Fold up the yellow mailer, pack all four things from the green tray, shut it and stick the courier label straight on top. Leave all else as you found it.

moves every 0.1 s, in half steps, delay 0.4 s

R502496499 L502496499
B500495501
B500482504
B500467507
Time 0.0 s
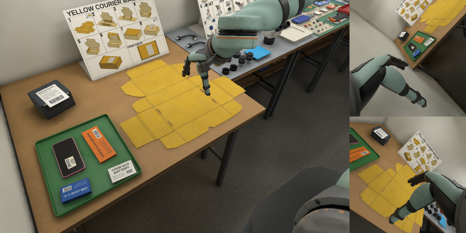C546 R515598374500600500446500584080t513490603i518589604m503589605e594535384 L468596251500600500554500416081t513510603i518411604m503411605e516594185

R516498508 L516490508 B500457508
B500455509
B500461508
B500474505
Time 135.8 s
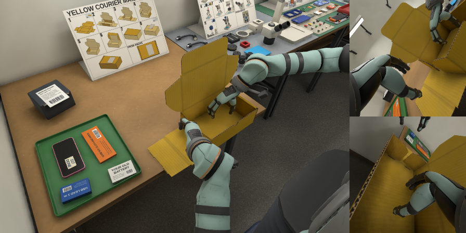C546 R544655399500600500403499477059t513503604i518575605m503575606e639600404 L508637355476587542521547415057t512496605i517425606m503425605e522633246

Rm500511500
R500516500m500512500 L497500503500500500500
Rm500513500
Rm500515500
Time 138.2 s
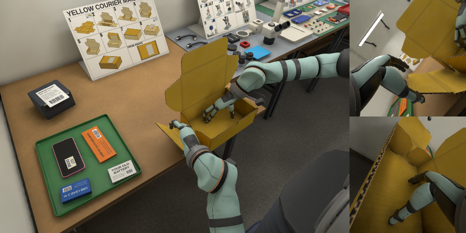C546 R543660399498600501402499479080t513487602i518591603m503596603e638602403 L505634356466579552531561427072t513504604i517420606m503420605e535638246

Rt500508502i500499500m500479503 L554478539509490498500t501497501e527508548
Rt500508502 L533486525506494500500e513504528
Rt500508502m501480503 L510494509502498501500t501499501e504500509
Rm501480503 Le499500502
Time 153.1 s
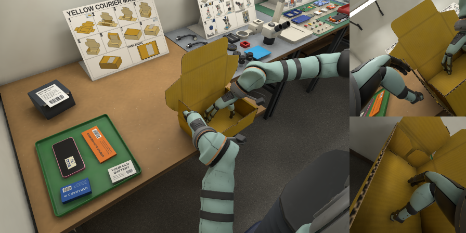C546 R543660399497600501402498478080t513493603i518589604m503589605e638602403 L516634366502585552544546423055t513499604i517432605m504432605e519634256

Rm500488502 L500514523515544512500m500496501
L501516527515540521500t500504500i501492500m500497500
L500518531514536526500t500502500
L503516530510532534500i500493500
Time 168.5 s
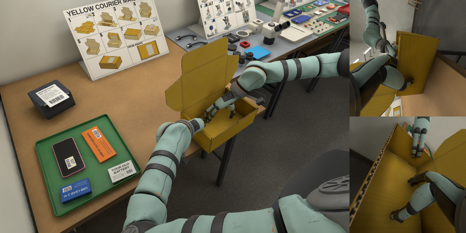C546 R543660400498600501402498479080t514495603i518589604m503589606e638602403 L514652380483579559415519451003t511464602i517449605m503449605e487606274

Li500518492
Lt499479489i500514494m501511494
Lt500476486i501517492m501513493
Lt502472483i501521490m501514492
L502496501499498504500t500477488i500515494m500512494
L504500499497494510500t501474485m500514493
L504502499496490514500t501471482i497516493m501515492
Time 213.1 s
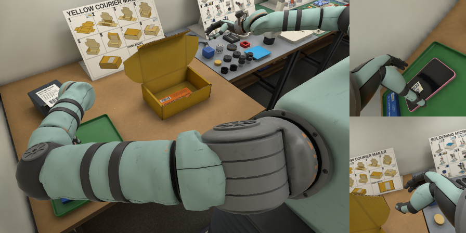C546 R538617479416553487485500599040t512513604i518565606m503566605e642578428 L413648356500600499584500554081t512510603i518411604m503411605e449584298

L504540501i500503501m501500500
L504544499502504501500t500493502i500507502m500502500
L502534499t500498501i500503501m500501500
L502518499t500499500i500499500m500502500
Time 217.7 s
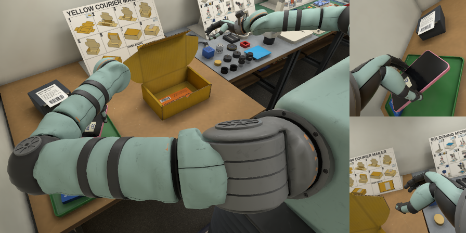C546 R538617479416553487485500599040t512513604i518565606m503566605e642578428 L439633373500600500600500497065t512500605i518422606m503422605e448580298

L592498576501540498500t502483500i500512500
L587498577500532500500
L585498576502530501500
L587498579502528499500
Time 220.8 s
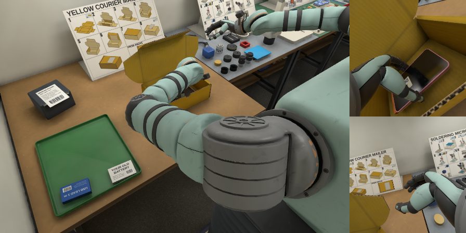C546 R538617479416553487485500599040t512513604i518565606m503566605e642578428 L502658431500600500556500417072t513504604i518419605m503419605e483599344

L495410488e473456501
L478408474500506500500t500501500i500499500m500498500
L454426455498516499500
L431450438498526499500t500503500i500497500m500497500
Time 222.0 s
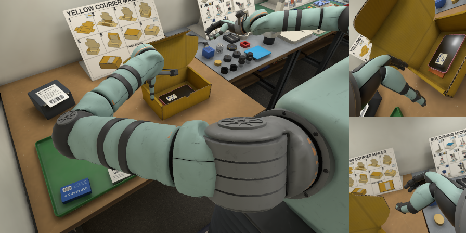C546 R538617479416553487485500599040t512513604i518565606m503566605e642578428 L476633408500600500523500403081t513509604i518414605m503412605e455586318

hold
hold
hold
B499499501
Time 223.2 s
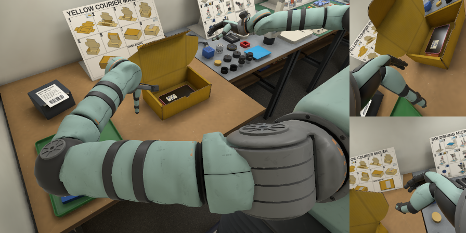C546 R542617477417553484482500598040t512513604i518565606m503566605e648578429 L471632394500600500511500401081t512511603i518411604m503410605e459582299

hold
hold
hold
hold
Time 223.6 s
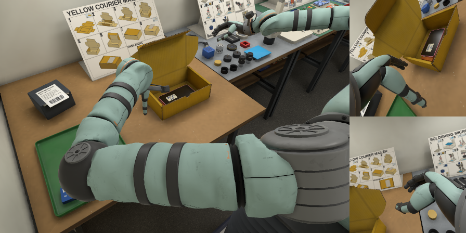C546 R544617476417553483480501598040t512513604i518565606m503566605e651578431 L474633392500600500512500401081t512511603i518411604m503410605e466582296

hold
hold
hold
L493500463500524500500
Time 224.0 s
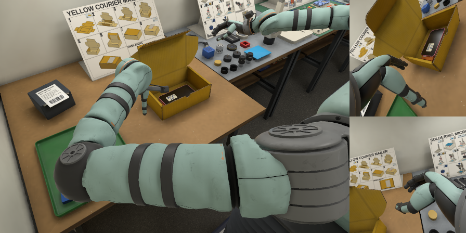C546 R545616476417553483480500598040t512513604i518565606m503566605e652578431 L475632392500600500512500401081t512511603i518411604m503410605e465582296

L483502429500546500500
L478504418500552500500
L478506420500554500500
L477506422501554498500
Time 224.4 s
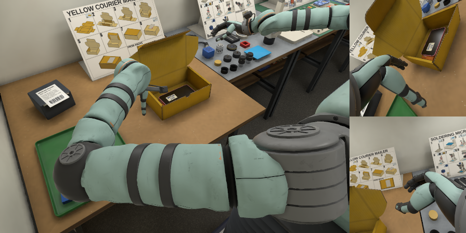C546 R544617476417553483480500598040t512513604i518565606m503566605e651578431 L474633391500600500509500400081t513511603i518411604m503410605e466582296

L477504424499554498500
L479504424498554499500
L481504425500556500500
L481504423501556498500
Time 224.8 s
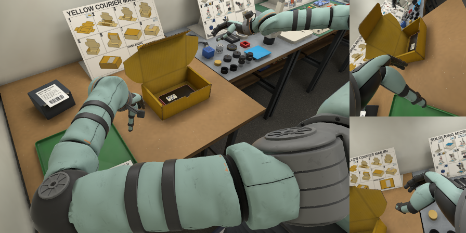C546 R545617476417553483480500598040t512513604i518565606m503566605e652578431 L469634374499600500470500405081t513511603i518411604m503410605e464579282

L479508422499554498500
L479522424498552499500
L482538433498546499500
L490554458498528499500
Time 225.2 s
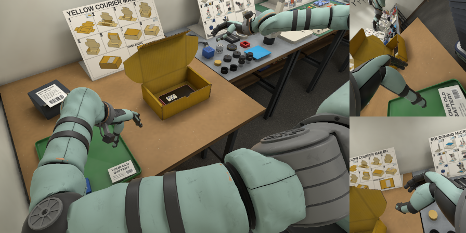C546 R545617476417553483480500598040t512513604i518565606m503566605e651578431 L465635358499600501434500425081t513511603i518411604m503410605e465579273

L498562483
L502540494
hold
L502498499
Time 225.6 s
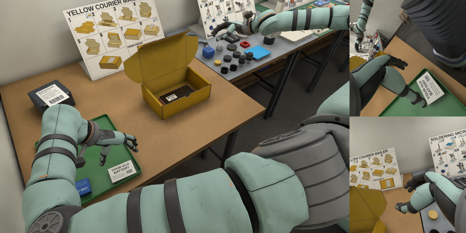C546 R545617476417553483480500598040t512513604i518565606m503566605e651578431 L460642343500600501412500452081t513511603i518411604m503410605e466580270

hold
L502496499500502500500
hold
L501508498
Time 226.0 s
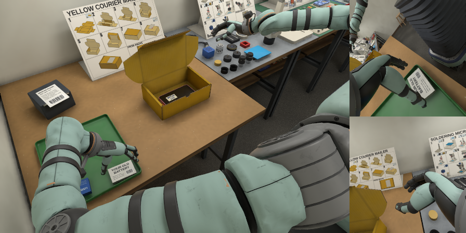C546 R544617476417553483480500598040t512513604i518565606m503566605e651578431 L460650342500600500411500454081t513511603i518411604m503410605e467585271

L497526497
L495534497
L497530495
L499522496
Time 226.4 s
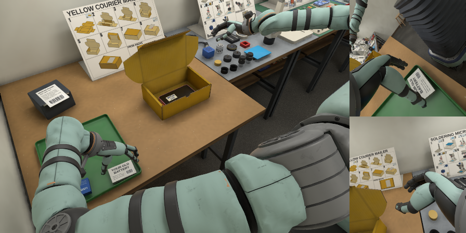C546 R544617476417553483480500598040t512513604i518565606m503566605e651578431 L460650342500600500411500455081t513511603i518411604m503410605e467585271

L497518495
L497512497
hold
hold
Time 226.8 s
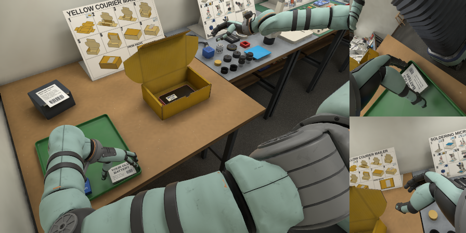C546 R544617476417553483480500598040t512513604i518565606m503566605e651578431 L459656342501600500411501455081t513511603i518411604m503410605e468589273

Lt500493501i500503501m500503500
Lt500491501i500505501m500505500
Lt500491501
Lt500494500i500506500m500505500
Lt500499500i500506500m500506500
Li500501500
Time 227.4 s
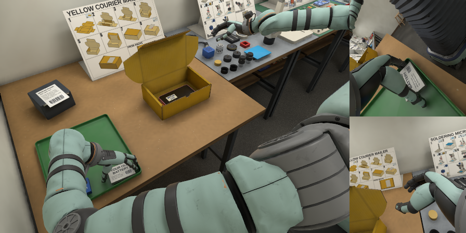C546 R545617476417553483480500598040t512513604i518565606m503566605e651578431 L458659341501600500411501455081t513510603i518411604m503410605e469591273

Lm500506500
Lt500497501i500503501m500501501
Lt500490501i499508501m500503501
Lt500483501i499512501m500504501
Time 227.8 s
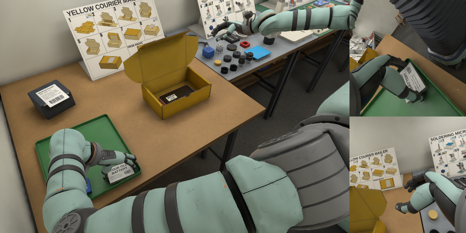C546 R545617476417553483480500598040t512513604i518565606m503566605e651578431 L458659341501600500411500455074t512502604i518416605m503415605e469591273

Lt501479500i499514501m500506500
Lm500507500
hold
hold
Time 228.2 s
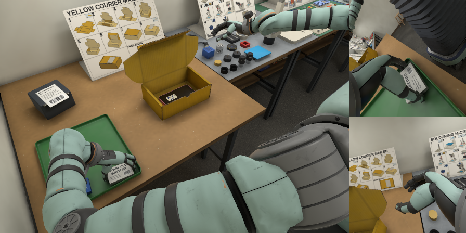C546 R545617476417553483480500598040t512513604i518565606m503566605e651578431 L458659341501600500411500455073t513503604i518418605m503417605e469591273

hold
L501488498
L501472498
L502452499
L502438499
L501432498
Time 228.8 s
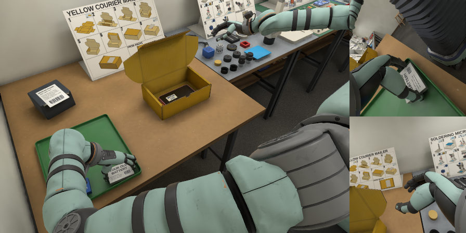C546 R545617476417553483480500598040t512513604i518565606m503566605e651578431 L458659341501600500411501455071t513501604i518418605m503417605e469591273

L502436499
L502460499
hold
Lt500481500i500514501
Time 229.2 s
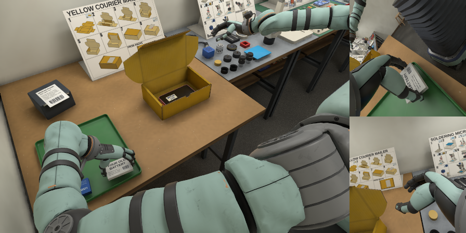C546 R544617476417553483480500598040t512513604i518565606m503566605e651578431 L458650341500600500411500455071t513501604i518418605m503417605e467586271

hold
hold
hold
L504496501
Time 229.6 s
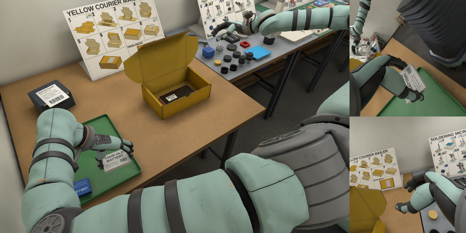C546 R545617476417553483480500598040t512513604i518565606m503566605e651578431 L458642341500600500411500455071t513501604i518418605m503417605e467581270

hold
L504496499
hold
hold
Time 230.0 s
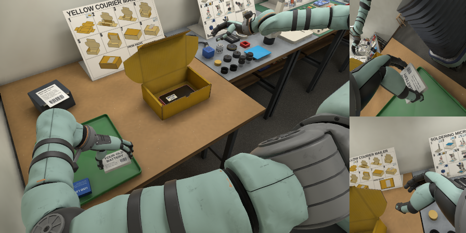C546 R544617476417553483480500598040t512513604i518565606m503566605e651578431 L458642341500600500411500455071t512501604i518418605m503417605e467581270

hold
L514466508500486500500e498476491
L529438516500472500500
L537452518500460500500
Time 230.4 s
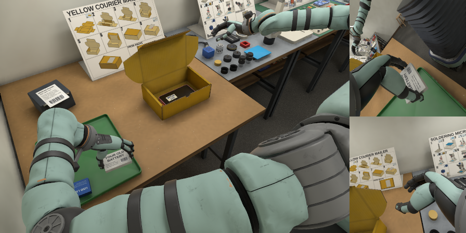C546 R544617476417553483480500598040t512513604i518565606m503566605e651578431 L459642341500600500411500455071t512501604i518418605m503417605e467581270

L536478520500448500500
L534490521502442501500
L534494521502442499500
L535496524502442499500
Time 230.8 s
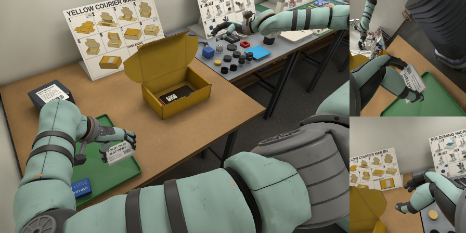C546 R544617476417553483480500598040t512513604i518565606m503566605e651578431 L462634344500600500418500442071t512501604i518418605m503417605e466576267

L538498527500442500500
L541496534500444500500
L546496545502444501500
L551496567502446501500
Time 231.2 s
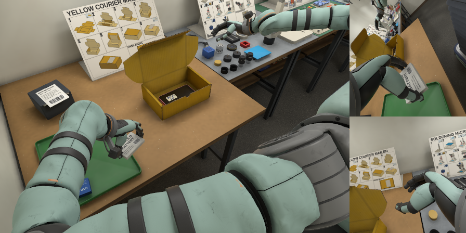C546 R544617476417553483480500598040t512513604i518565606m503566605e651578431 L470633349500600500450500413071t512501604i518418605m503417605e468571261

L555496589502450501500
L553496603502460501500
L551494613502470501500
L552496615502474501500
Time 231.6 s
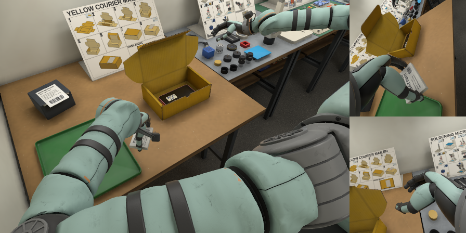C546 R545617476417553483480500598040t512513604i518565606m503566605e651578431 L479633358500600499491499400071t512501604i518418605m503417605e467570263

L553496613501476502500
L553498613501478502500
L553498613501478502500
L553498613502476501500
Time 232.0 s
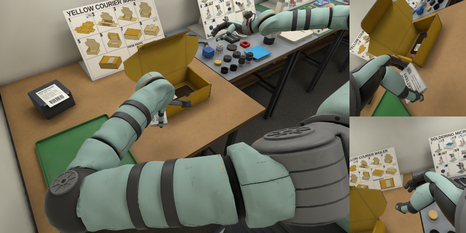C546 R544617476417553483480500598040t512513604i518565606m503566605e651578431 L490633381501600499519499402071t512501604i518418605m503417605e465584286

L551498613502476501500
L551498613501476502500
L550502608503478503500
L541524587504482501500
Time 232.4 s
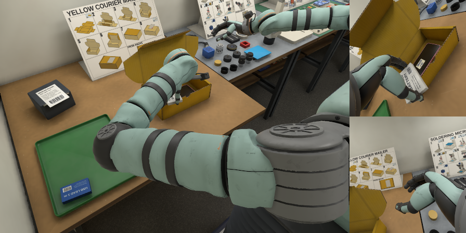C546 R545617476417553483480500598040t512513604i518565606m503566605e651578431 L501634406501600499536499407071t512501604i518418605m503417605e473591314

L529550562502486501500
L514568533
L502574509
L499566498
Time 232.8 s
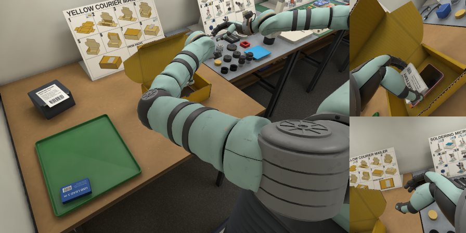C546 R545617477417553483480500598040t512513604i518565606m503566605e652578431 L510634429501600499551499414071t512501604i518418605m503417605e491591339

L501548496e517514505
L501526496
hold
hold
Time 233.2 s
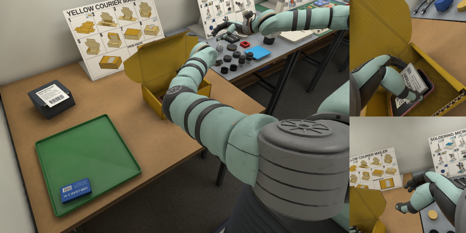C546 R545617477417553483480500598040t512513604i518565606m503566605e651578431 L514648438501600499556499417071t512501604i518418605m503417605e504595347

hold
Lt501486501i500510501m500505500
Lt500495501i500503501m500502500
Lt500501500i500499500m500499500
Lt500501500i500499500m500498500
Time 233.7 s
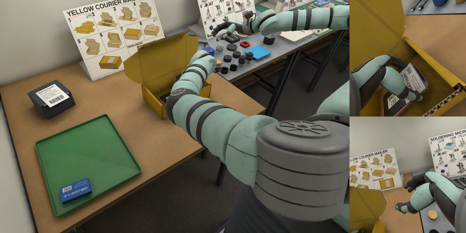C546 R545617476417553483480500598040t512513604i518565606m503566605e652578431 L514656438500600500556500417071t512501604i518418605m503417605e506597347

Lt500501500i500498500m500498500
Lt500502500i500498500m500497500
Lt500506500i500496500m500495500
Lt501505500m500497500
Lt501503500i500499500m500500501
Lm500501500
L499492496t500499500
L501466496499500502500m500501500
L501436496497500505500t500499500i499501500
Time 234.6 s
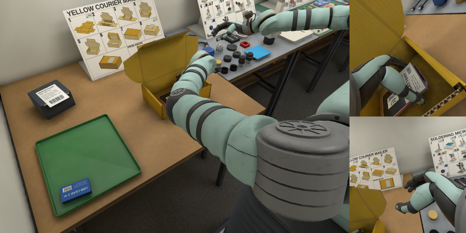C546 R545617476417553483480500598040t512513604i518565606m503566605e652578431 L514656438500600500556500417081t512508604i518412605m503412605e506597347

L499410489487500519500
L496398474479500532500t500498501i500502501m500502500
L479426439483500525500e460474485
L456464401491502512500t500497501i500503501m500502500e418500443
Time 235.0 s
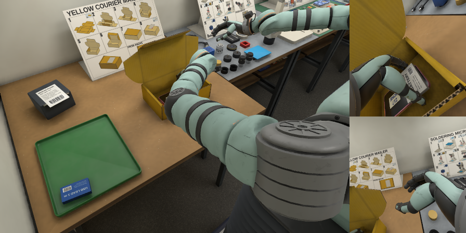C546 R545617477417553483480500598040t512513604i518565606m503566605e652578431 L514653438500600500556500417081t513508604i518413605m503413605e505596347

L442486383t500496501i500502500m501500500e406514417
L441494379498502501500t500492502i500504501m500501500e412514409
L443496379t500497500i500501500m500504500e423508401
L445498380496502499500t500499500m500501500e432500395
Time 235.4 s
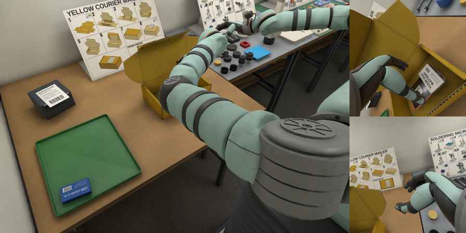C546 R545617477417553483480500598040t512513604i518565606m503566605e652578431 L511635431484598489556500417080t513507604i518414605m503415605e500589347

L445498380t500496500i500503500m500502500
L443498379t500500499i500502499m500504500
L441498379498502499500t500499499i500502499
L440498381t500500499i500502499m500505500
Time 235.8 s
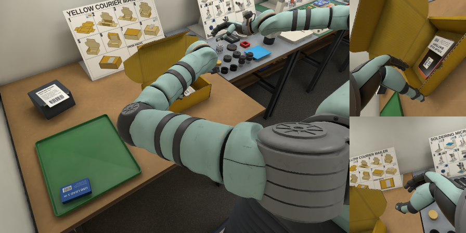C546 R544617476417553483480500598040t512513604i518565606m503566605e652578431 L500633409481598490554501416073t513502606i518418606m504415605e480592326

L435500386498502499500t500498500i500503500
L428500390498502499500t500497500
L417502399498504499500t500499500i500502500m500502500
L408506411498506499500t500497500i500502500
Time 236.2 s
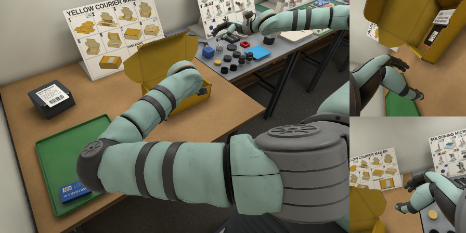C546 R545617476417553483480500598040t512513604i518565606m503566605e652578431 L486633380481598490552501415066t513500605i518421606m504420605e468589300

L399508420498506499500t500491500i500506500m500504500e516426415
L396506425498506499500t500499500i500501500m500501500
L395506427500506500500t500502500i500499500
L397508427502506501500
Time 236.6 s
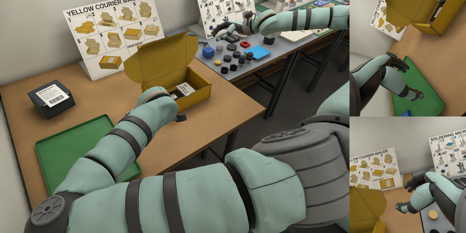C546 R545617476417553483480500598040t512513604i518565606m503566605e651578431 L470633356481598490550501413061t513498605i518424605m504423605e466577270

L404516431500506500500m500499500
L418528443499506502500
L451550466
L483560487
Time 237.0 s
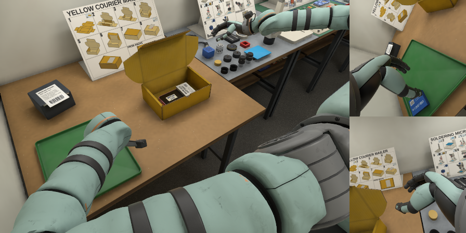C546 R545617476417553483480500598040t512513604i518565606m503566605e651578431 L447635339481598490545500411056t513495605i518426605m504425605e470562255

L499538496
L502510499
hold
hold
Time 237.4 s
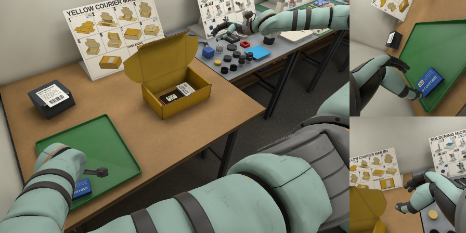C546 R545617476417553483480500598040t512513604i518565606m503566605e651578431 L429643327480597491542500409060t513497605i518425605m504425605e471561252

hold
hold
L502516501
L502536501
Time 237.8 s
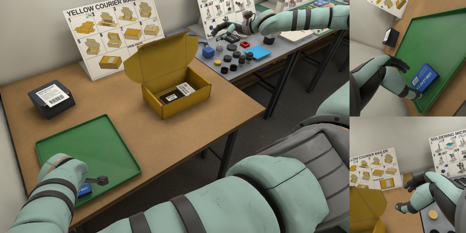C546 R544617476417553483480500598040t512513604i518565606m503566605e651578431 L429648327479597490542500409060t513497605i518425605m504425605e471565252

L502544499
L502540499
L502526499500498500500
L502512499
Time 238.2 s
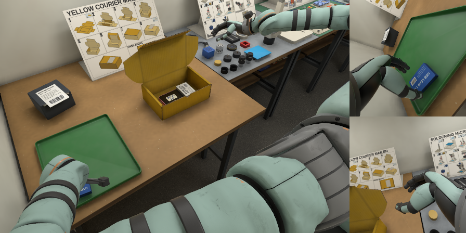C546 R545617476417553483480500598040t512513604i518565606m503566605e651578431 L429651327480597490542500409060t513497605i518425605m504425605e471566253

hold
hold
hold
Lt500499500i500502500m500503500
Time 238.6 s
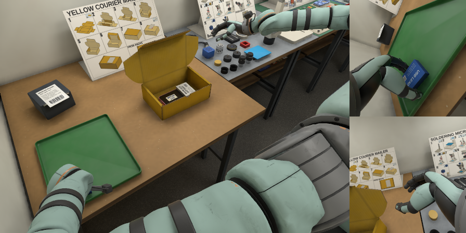C546 R544617476417553483480500598040t512513604i518565606m503566605e651578431 L429659327480598490543500410060t513497605i518425605m504425605e470573254

Lt500497500i500505500m500505500
hold
Lt500497500i501505500m500505500
Lt500497500i501506500m500505500
Lt500497500m500505500
